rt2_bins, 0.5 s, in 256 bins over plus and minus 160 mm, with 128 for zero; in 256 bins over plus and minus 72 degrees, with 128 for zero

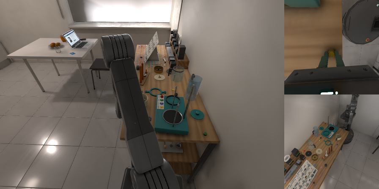R 426 137 17, 0 0 -100, -99 -12 0, 21. Base. Camera -84 14 780, 76 12 -64, 15 -99 0

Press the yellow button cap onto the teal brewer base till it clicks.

0 133 124 139 128 128 128 255 128 128 128
